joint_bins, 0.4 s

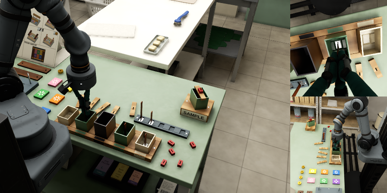R joints -63 94 18 137 -7 29 -71, 345 8 88, 0 0 -100, -52 85 0, 3. Torso joints 791. Base. Camera -326 -527 847, 71 31 -63, 42 -91 3

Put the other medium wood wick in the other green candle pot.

128 128 129 128 128 127 128 29 128 128 128 128
